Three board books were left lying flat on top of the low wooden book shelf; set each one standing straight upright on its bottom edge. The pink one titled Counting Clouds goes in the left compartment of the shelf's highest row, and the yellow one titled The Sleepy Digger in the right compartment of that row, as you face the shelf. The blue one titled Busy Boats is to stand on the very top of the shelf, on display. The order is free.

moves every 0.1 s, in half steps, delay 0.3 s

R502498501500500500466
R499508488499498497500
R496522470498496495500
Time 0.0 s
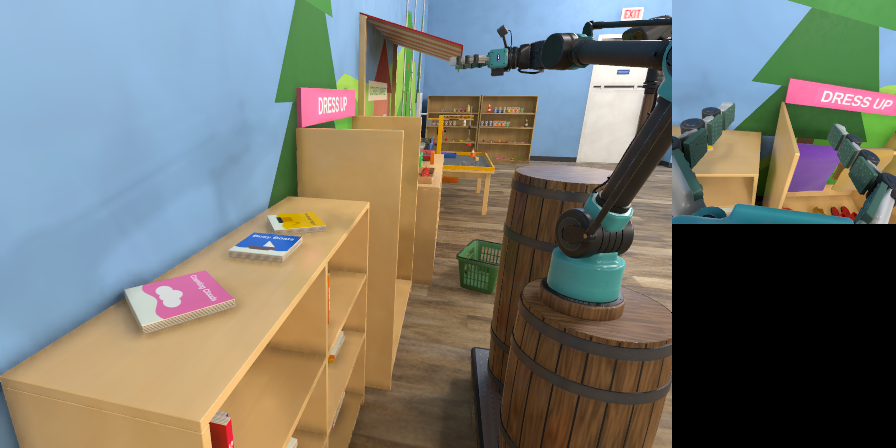C518 R595479599408507539540503592116

R489536453497494489500
R480550441495490484500
R464560440496488482500
R449564443494486481500
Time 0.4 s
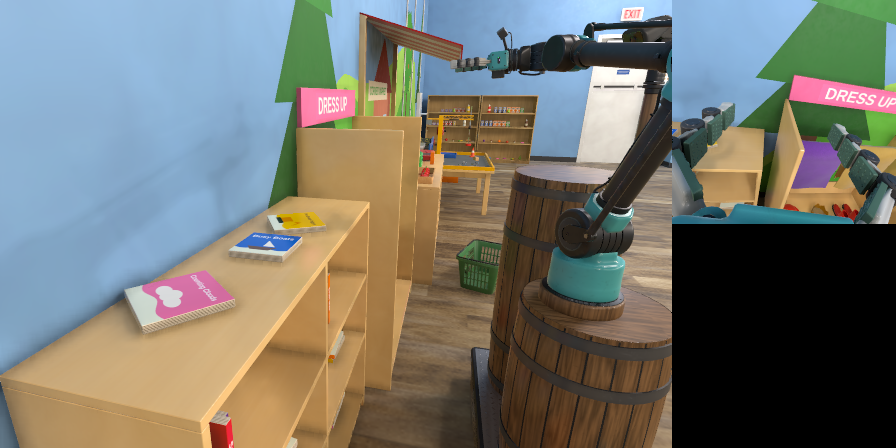C518 R594482595408510538538503592115

R436566450494484481500
R429564455496484482500
R423562461496484482500
R422562464496486482500
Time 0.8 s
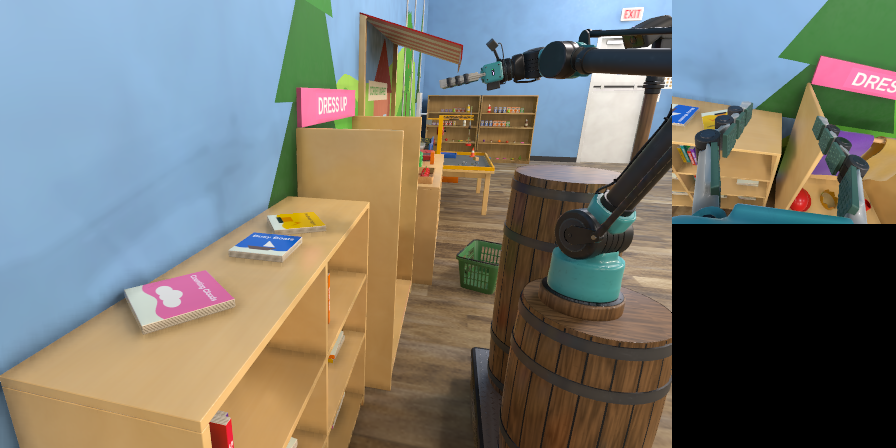C518 R584496582407524529530501595082

R418560467498486483500
R417558469498486483500
R415556472498488483500
R415554472499488486500
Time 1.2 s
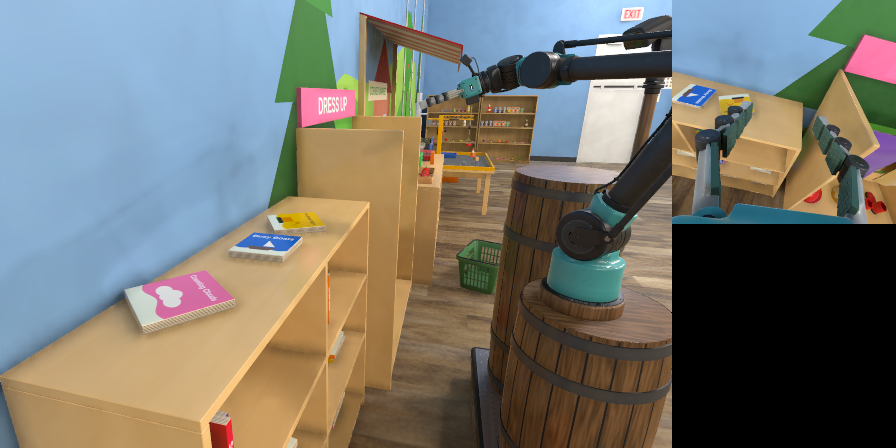C518 R569509574408535519521501598082

R415554472499488486500
R412554473499490486500
R412554473499490486500
R414554474499490486500
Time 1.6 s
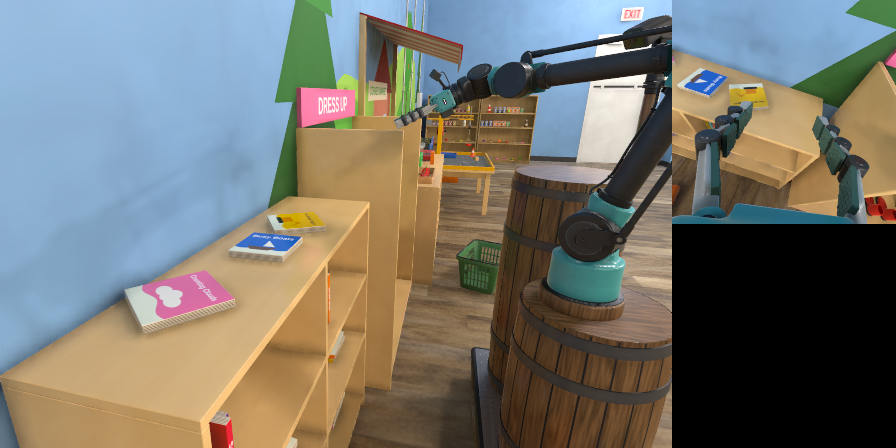C518 R550522567412545511512499599082

R412552473499490486500
R412552473499490486500
R414554474499490486500
R415554472499492486500
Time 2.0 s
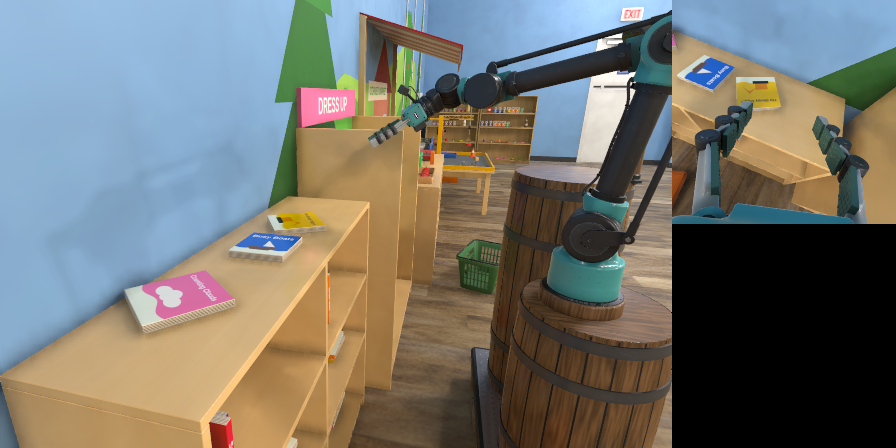C518 R528536561417556503503499600082

R415552472500492487500
R415552472500492487500
R417552473500494487500
R417554473500494487500
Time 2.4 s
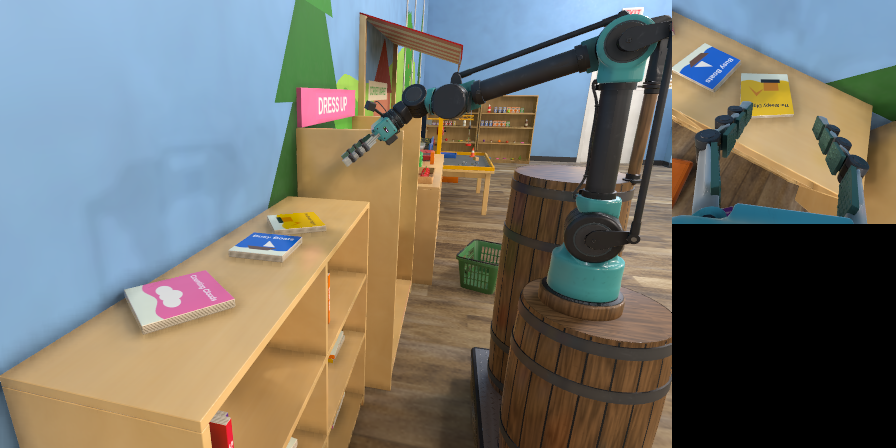C518 R510547555423564498497500600082

R417556473500492487500
R419556474500494487500
R428554477501496489500
R438548480500496491500
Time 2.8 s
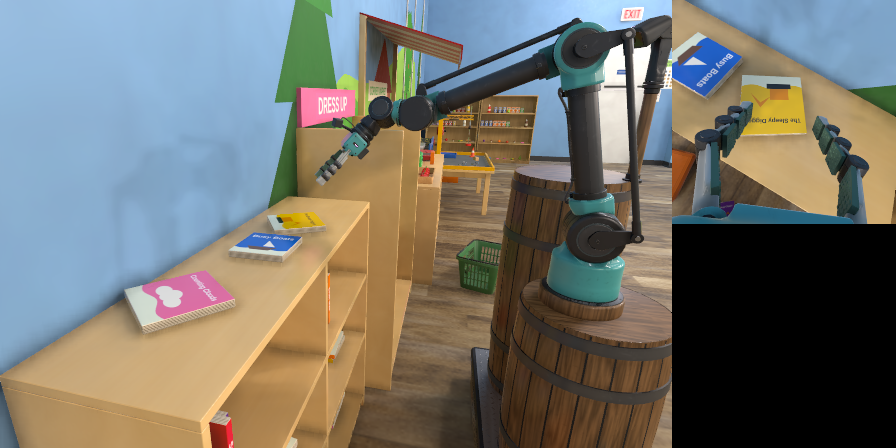C518 R488562548431572494492500600082

R454542489501496494500
R471538498
R487526502
hold
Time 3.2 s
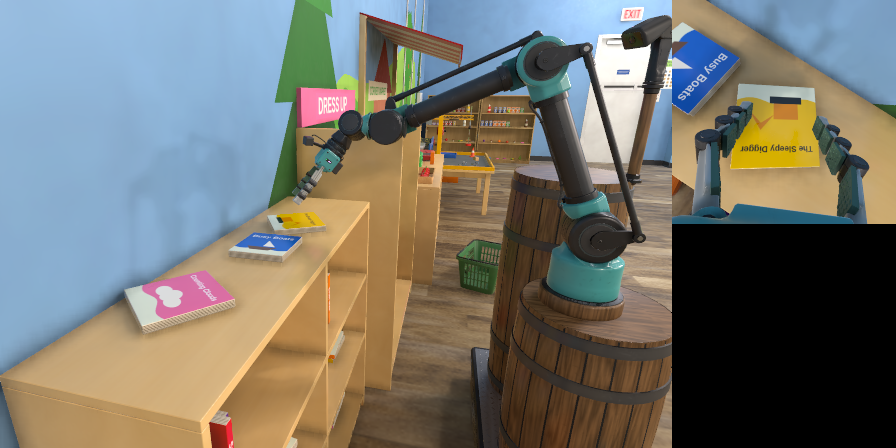C518 R474573544437577493488500599082

hold
hold
hold
hold
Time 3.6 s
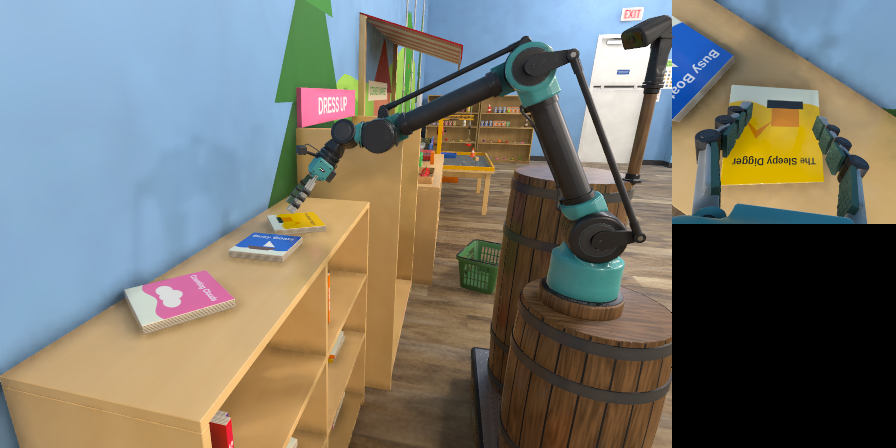C518 R470579544438578492488500599082

R504494502
hold
hold
R503498499
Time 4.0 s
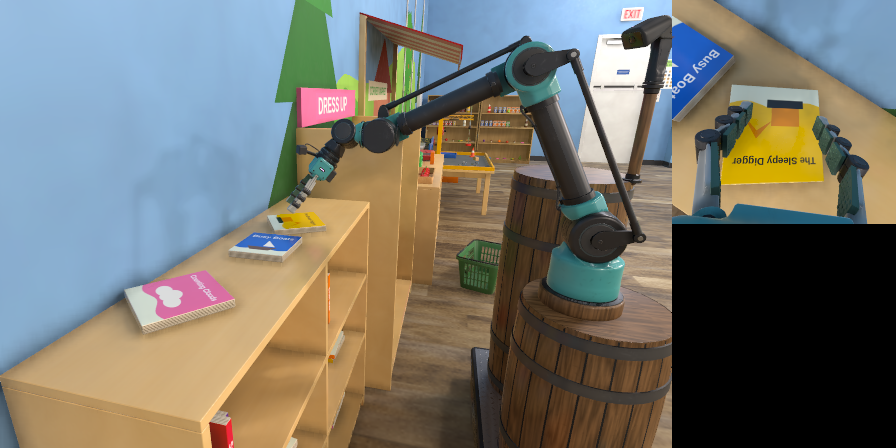C518 R470579544438578492488500599082

R505510498
R510524499
R509528500
R507524499
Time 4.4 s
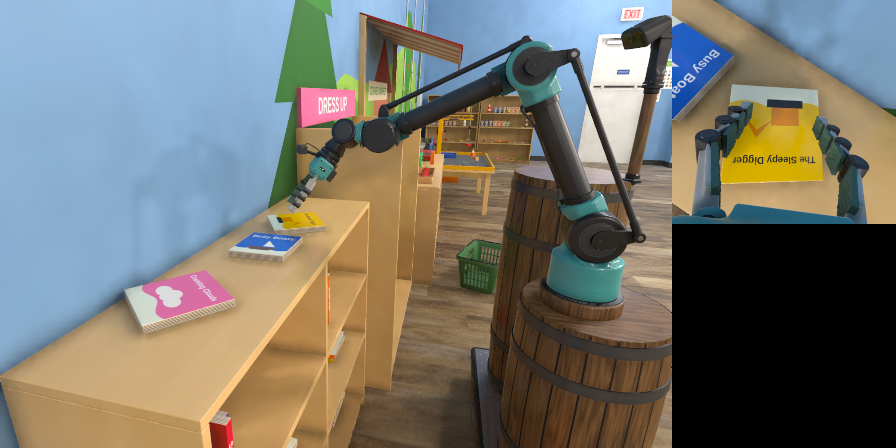C518 R470579544438578492488500599082

R505520498
R504514500
R502506501
R502500501
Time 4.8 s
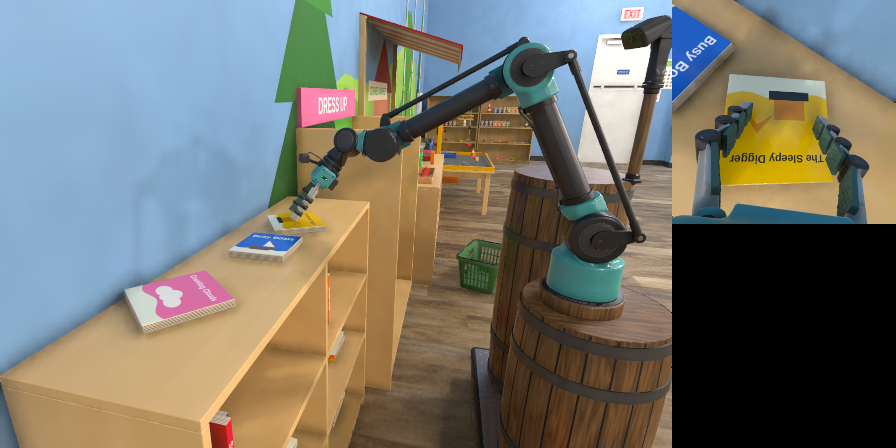C518 R471585544438578492488500599082

hold
hold
R502502501
R502506501
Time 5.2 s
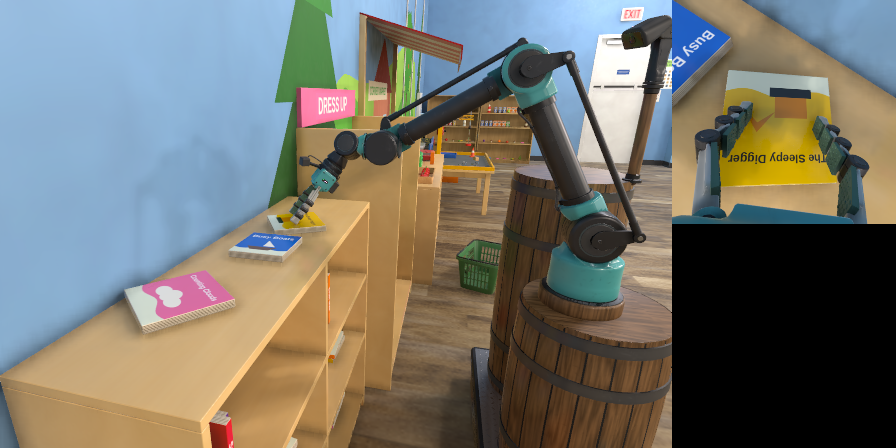C518 R471587544438578492487500599082

hold
hold
R515504506499494497500
R533502511499488497500
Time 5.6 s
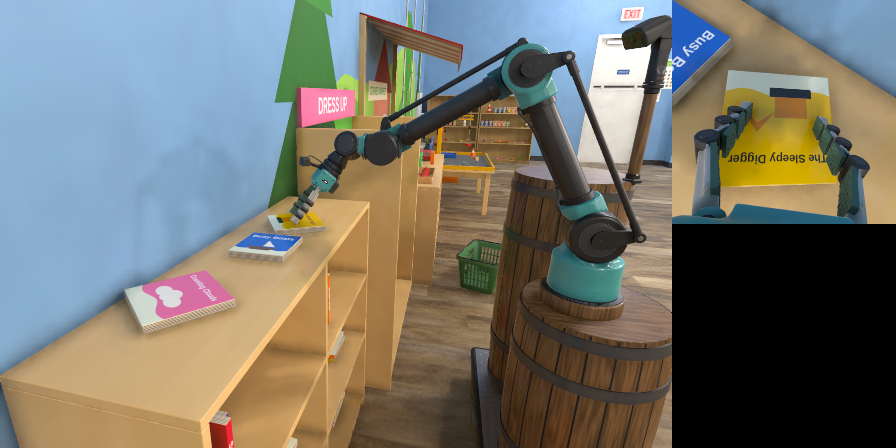C518 R471587544438578492487500599082

R548502517500480500500
R559502521500474500500
R573502528501470498500
R581502530501466498500
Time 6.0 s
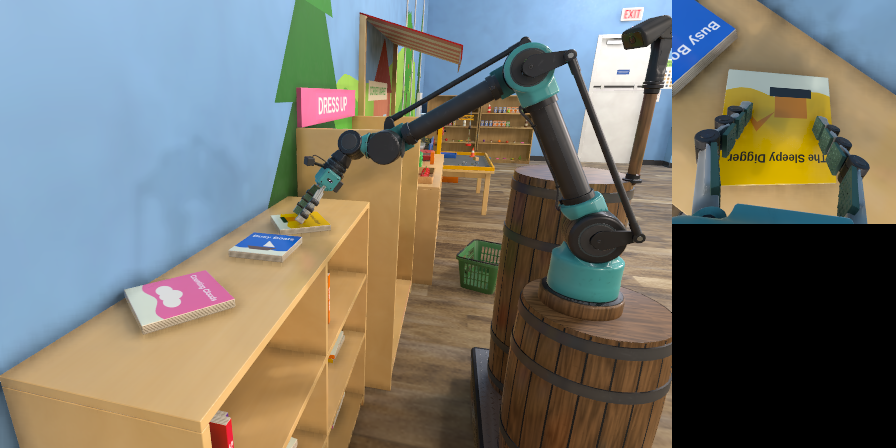C518 R476587545439578488481500598082

R583502531500464500500
R578502529500464500500
R569502524501470498500
R561502522501474498500
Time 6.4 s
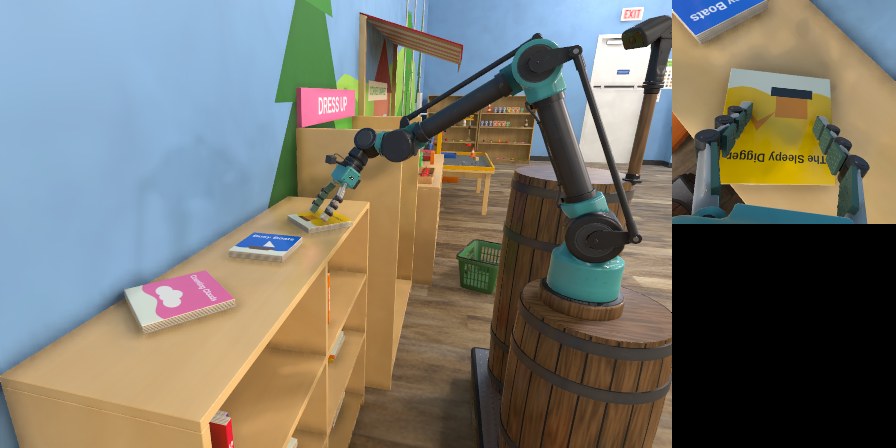C518 R492587551443578474459500591082

R548502517501478498500
R536502513501484498500
R521502507501490498500
R510502503501496498500
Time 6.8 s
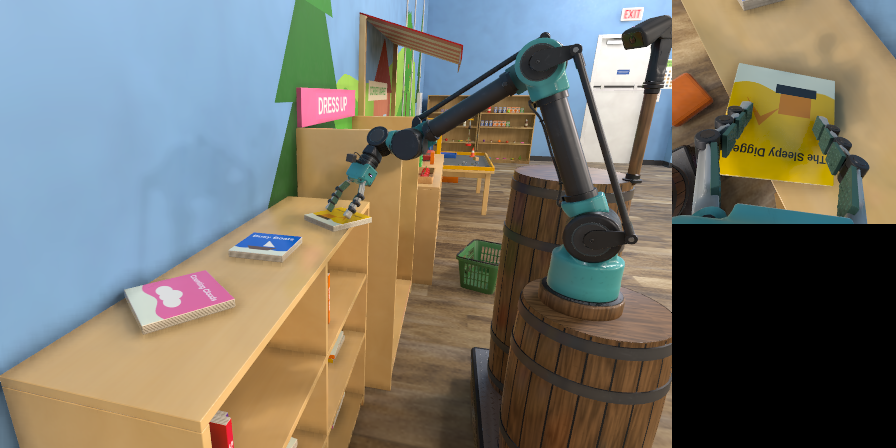C518 R506587556449577463441500580082

hold
hold
R505480498502500501534
R511460497505498503500
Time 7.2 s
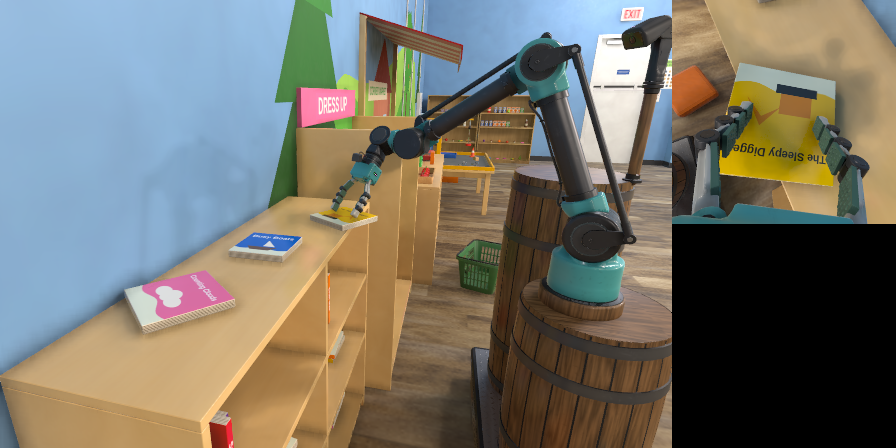C518 R509587557452578460436500577082

R522460494513496509500
R531474489518496517500
R537484486523496521500
R539490487525496525500
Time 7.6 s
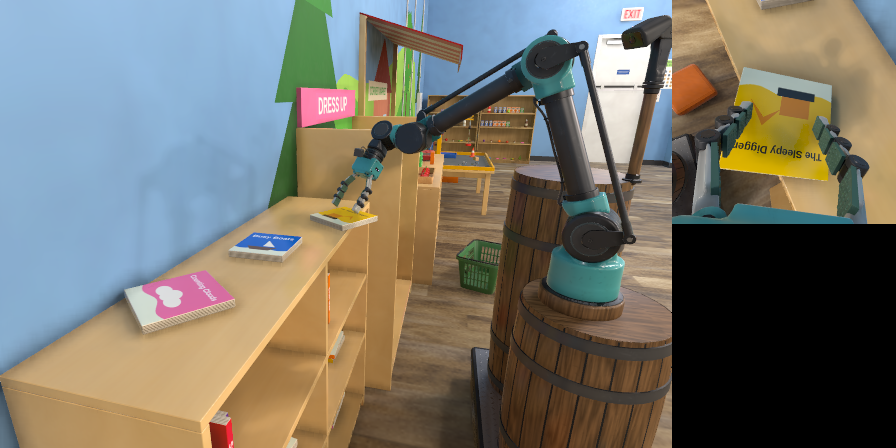C518 R510582557451578462435496576083

R538494489527496526500
R536500492528496524500
R532504495526494523500
R530506498526494523500
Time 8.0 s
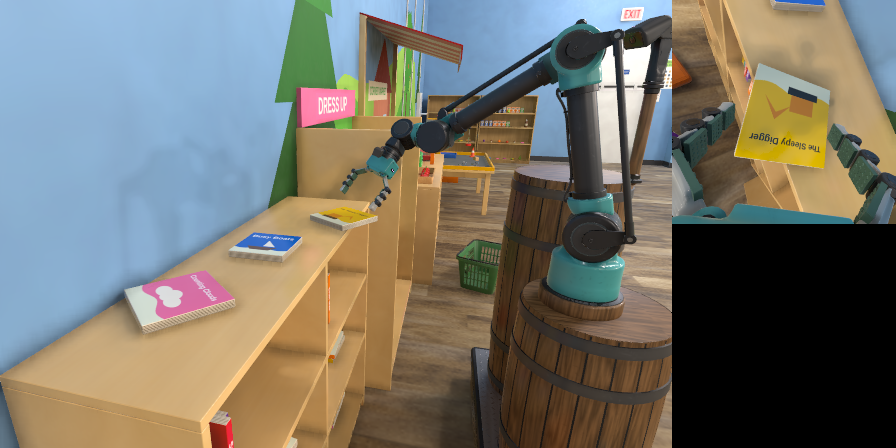C518 R518579554439574474436472571116

R528508499528496524500
R528508499529498522500
R525510500527498521500
R524510502527496521500
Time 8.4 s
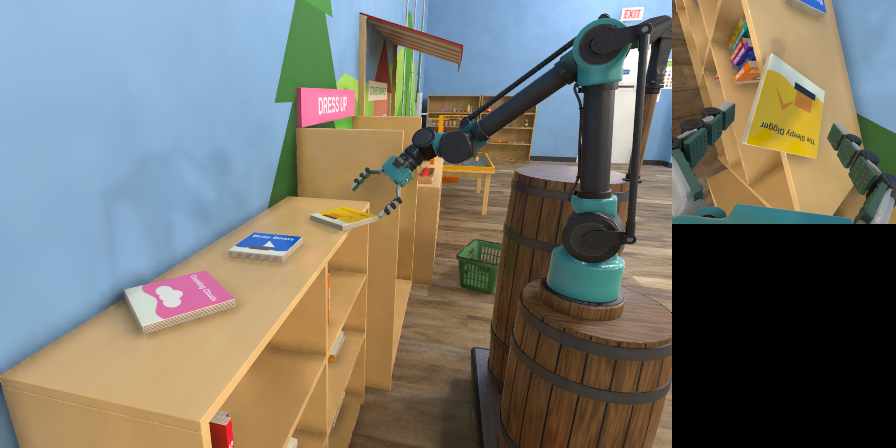C518 R525581553426566486440446560116

R521510503529496522500
R521508503529498522500
R520508502527498521500
R518508501527498521500
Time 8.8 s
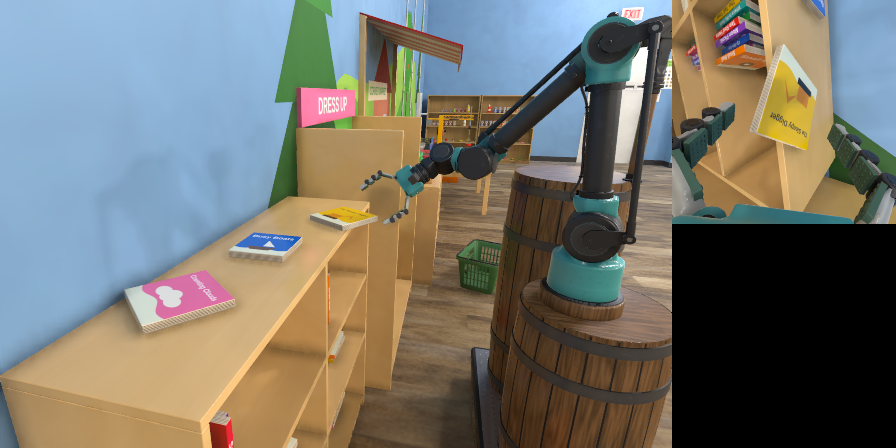C518 R530584553416554497450425544116

R513506500530500521500
R508502502528500520500
R501498503526500519500
R492496502523500517500
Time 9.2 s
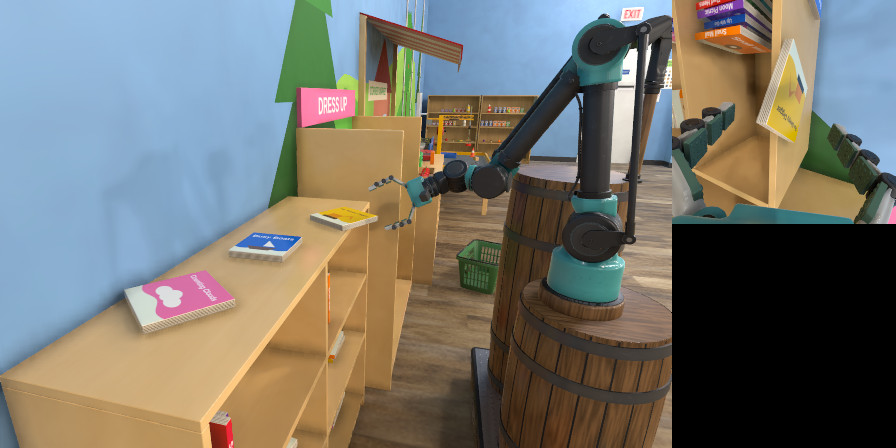C518 R534586553408539506464410525116

R478494504517502514500
R465494506513502514500
R462496507507500508500
R468496505502500505500
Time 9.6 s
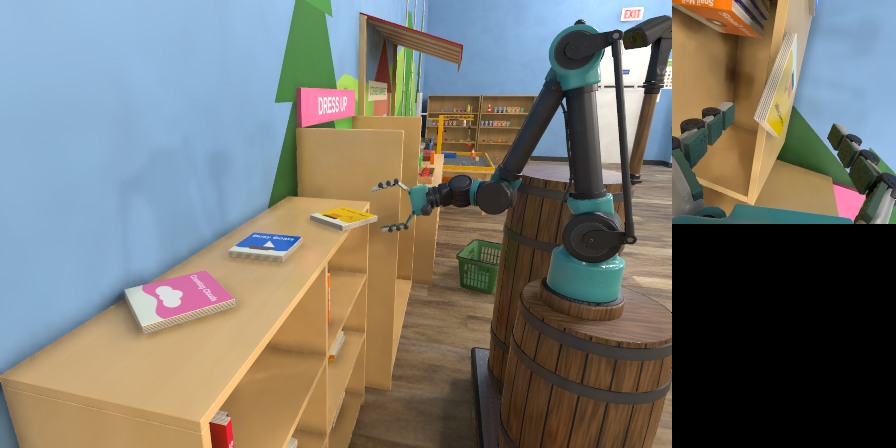C518 R532586554404524513477403507116

R483496502
hold
hold
hold
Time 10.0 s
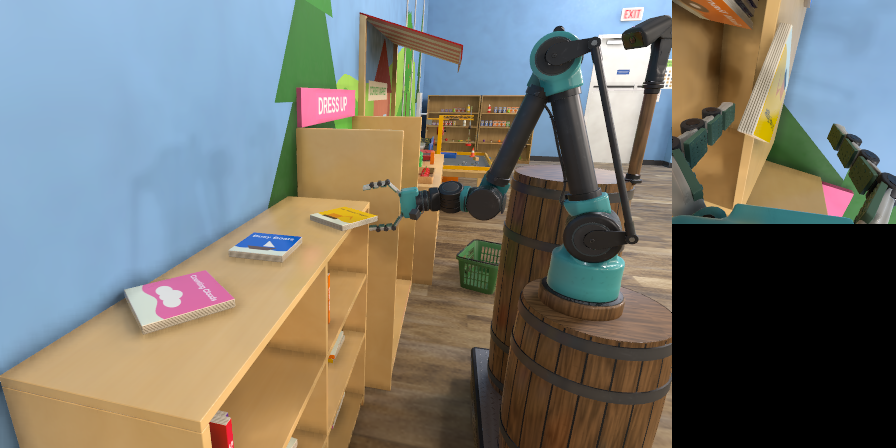C518 R525586555403517515483401502116

R503496499500500500460
R503496499500500500460
R502498501500500500460
hold
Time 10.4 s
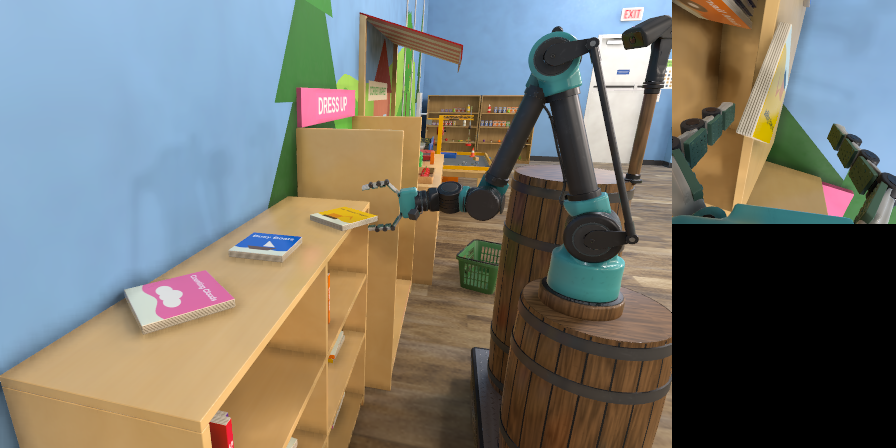C518 R524586555403517515483401503116

hold
R503496499500500500460
R503496499500500500460
R502498501500500500460
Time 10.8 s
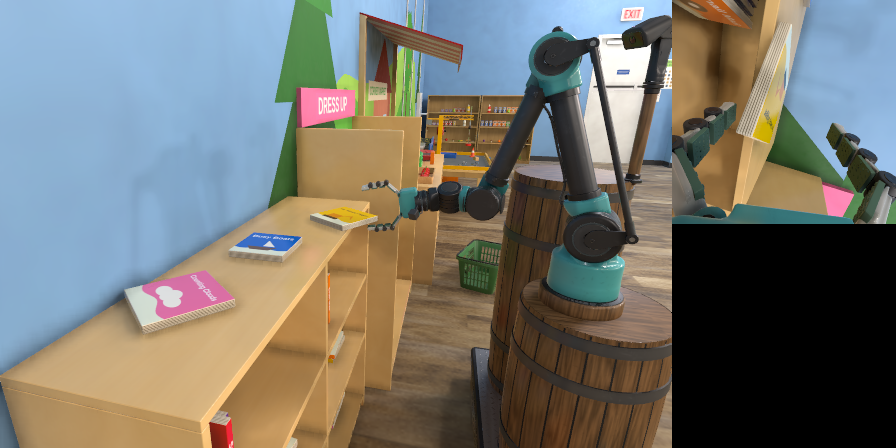C518 R524586555403517515483401503110

R502498501500500500460
R502496501500500500460
R503496499500500500460
R502498501500500500466
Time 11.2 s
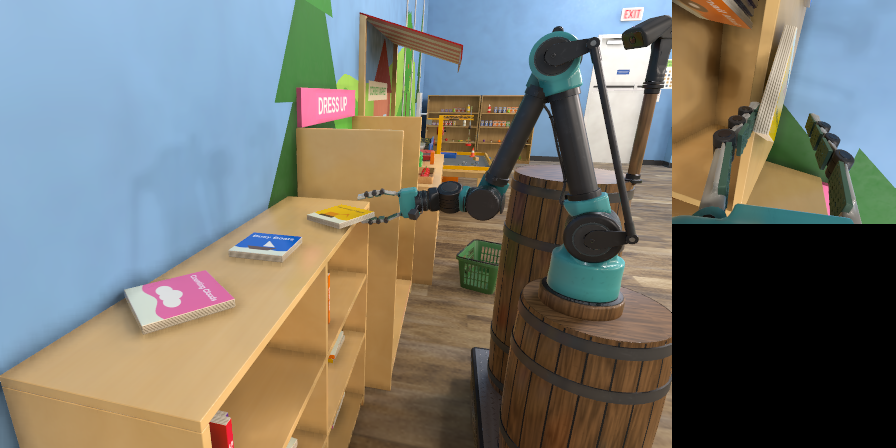C518 R524586555403517515483402502055

hold
hold
hold
hold
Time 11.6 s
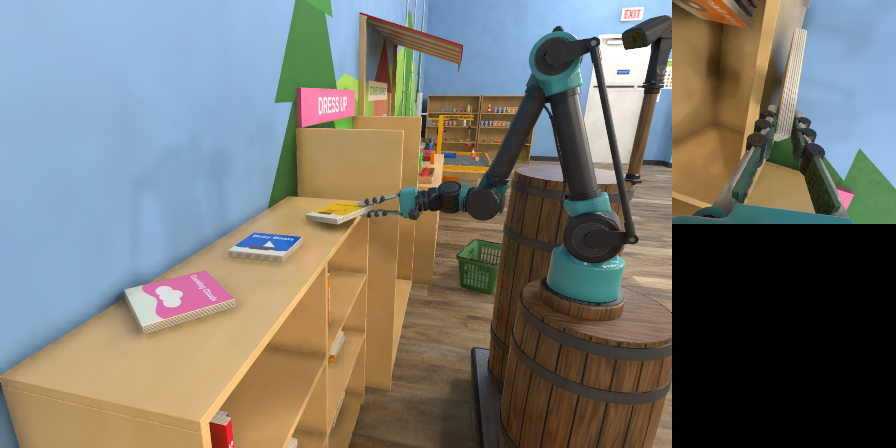C518 R524586555403517514483402502017

R505478498
R511460497
R537456490504496500500
R561460488512492499500
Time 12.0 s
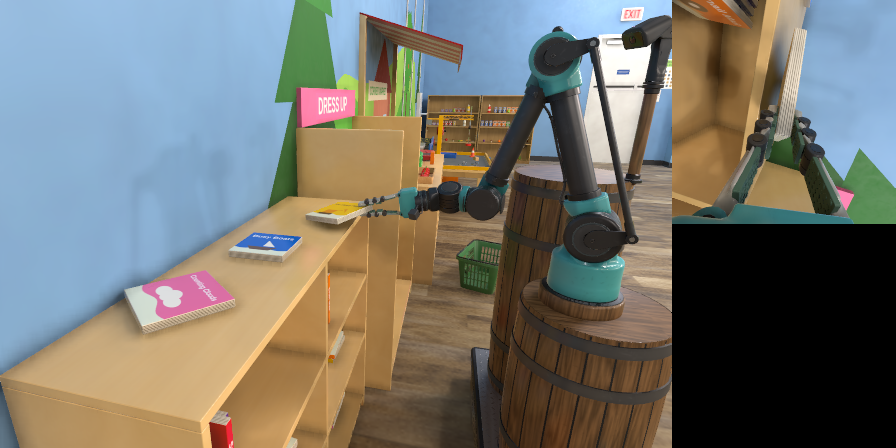C518 R524585555403518514483402502017

R582466483515490497500
R597474480519488494500
R604486479523486495500
R603498478526486494500
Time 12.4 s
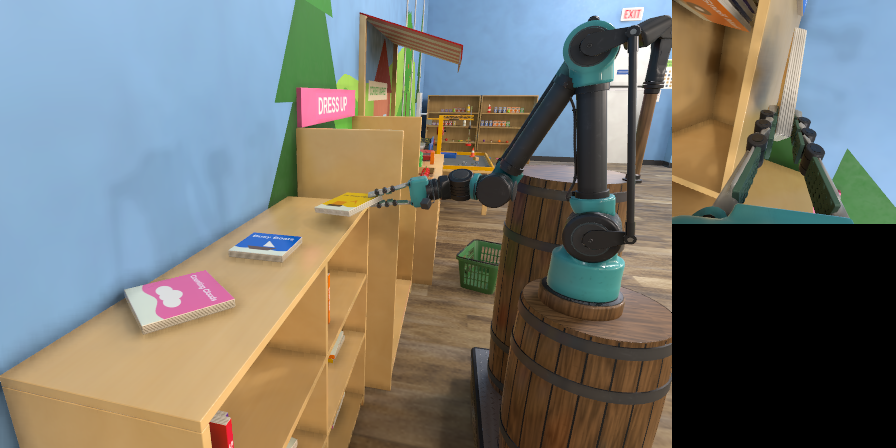C518 R534577553403520511480402496017

R591514483526486489500
R575528491528486486500
R548542503529486484500
R526554512530486482500
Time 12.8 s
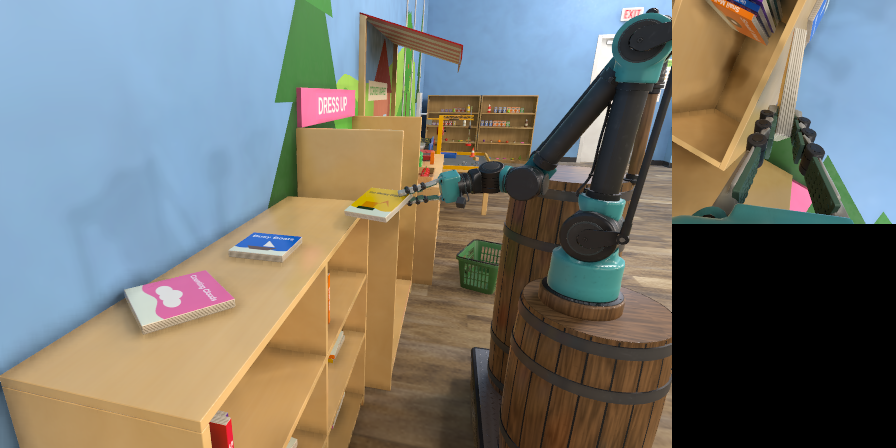C518 R556575548403525504474406476017

R505562521528486481500
R491566525528488481500
R479568530529488479500
R473568533529488479500
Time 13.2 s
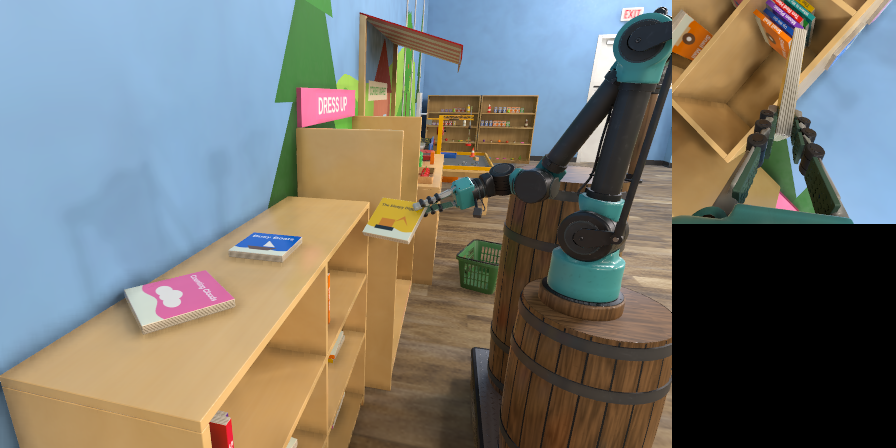C518 R566584548407536500468416456017

R464566537528488481500
R457562538528486481500
R449556540529486484500
R444548540530488487500
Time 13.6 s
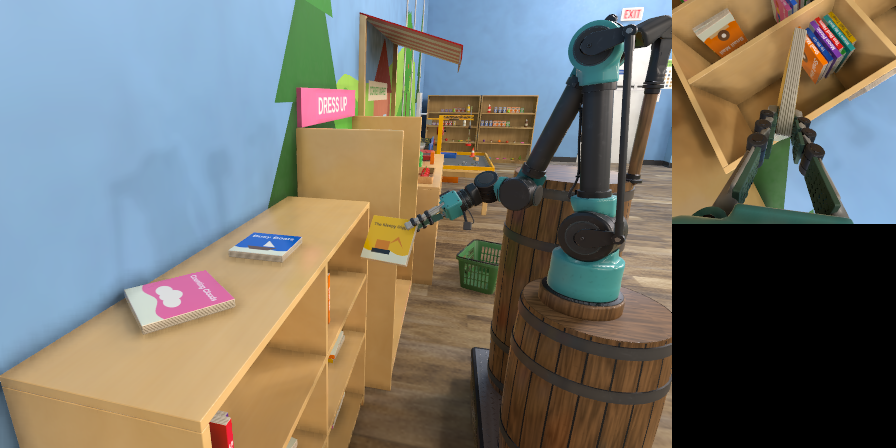C518 R560602555414551502461436433017

R449536536525492491500
R458522527519492494500
R476508514511496497500
R495500504
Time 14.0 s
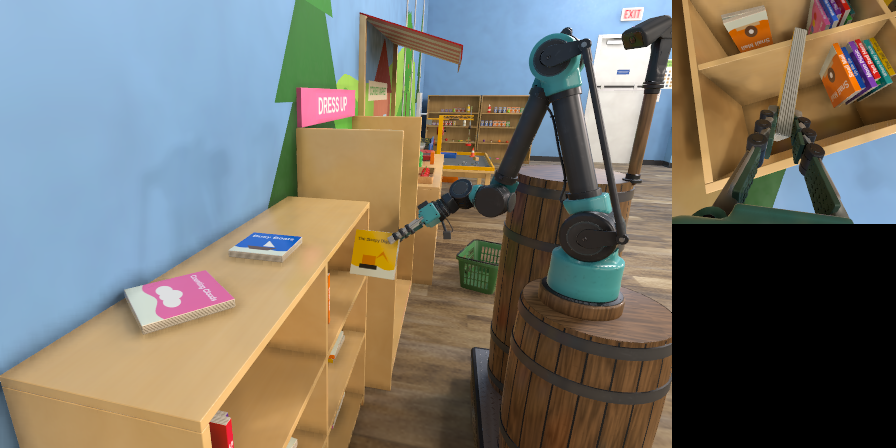C518 R550614563420560506461456419017

hold
R502496501
hold
hold
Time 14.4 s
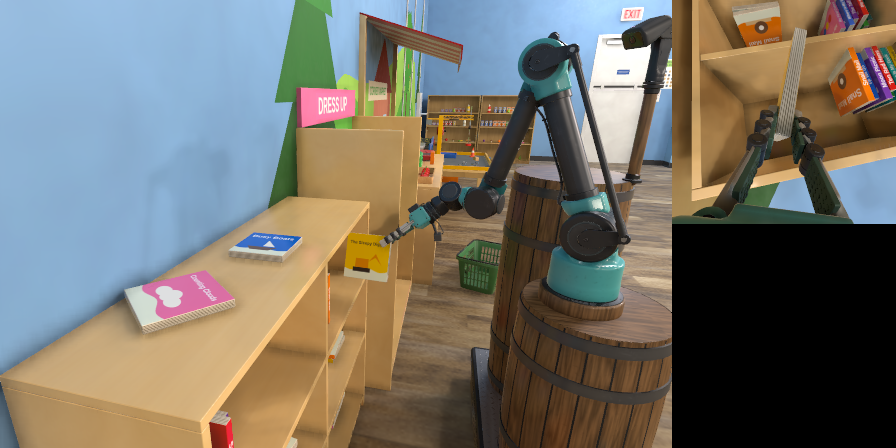C518 R544617567422562509462465414017

R486504508507496499500
R467512519513494498500
R451518528518494496500
R444520531521492495500
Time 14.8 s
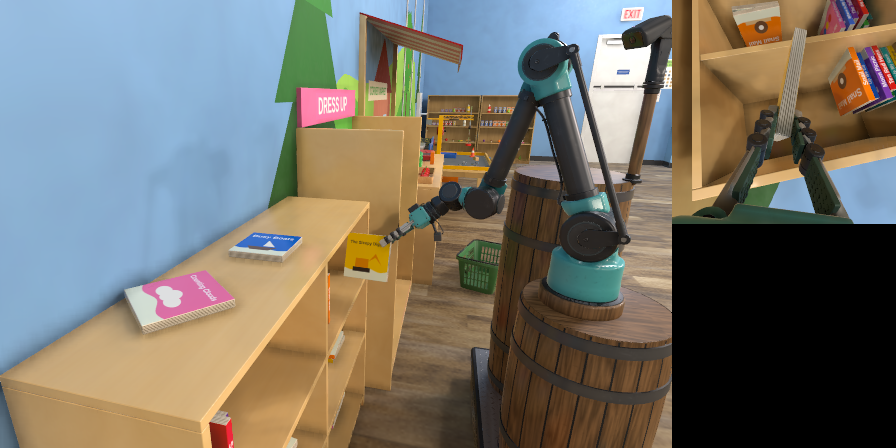C518 R544617567422562509462465414017

R442520532521490495500
R442520532521492495500
R445518530521494495500
R450516525518494496500
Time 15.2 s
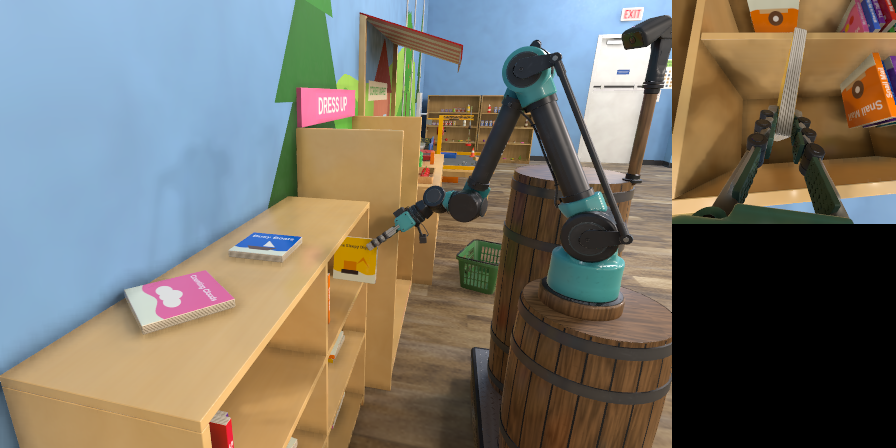C518 R532622574424564513467480408017

R456514522514494499500
R460514519512494499500
R465514515507498499500
R471516512504500500500
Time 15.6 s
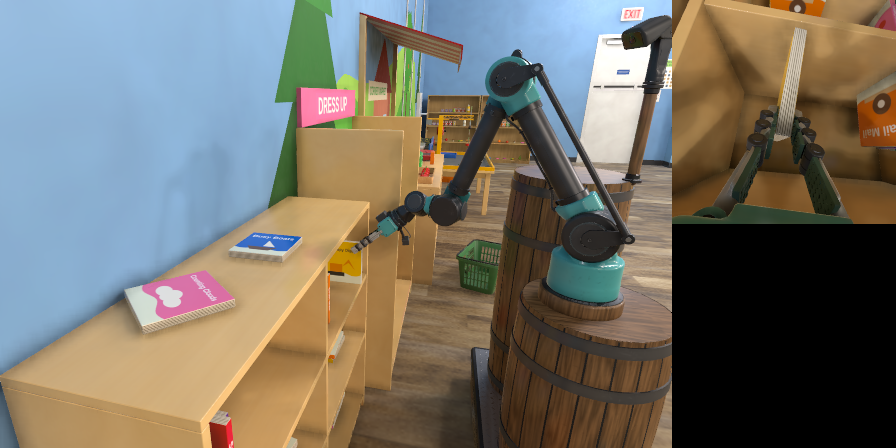C518 R520627580426565519471495404017

R480516507
R489516503
R497514501
R500512500
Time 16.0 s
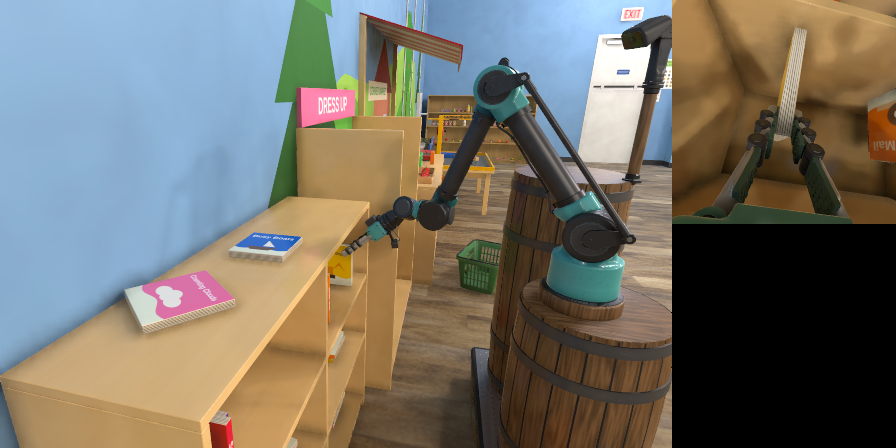C518 R512632583426564521473500404017

R502506501
hold
hold
R501498498501500498500
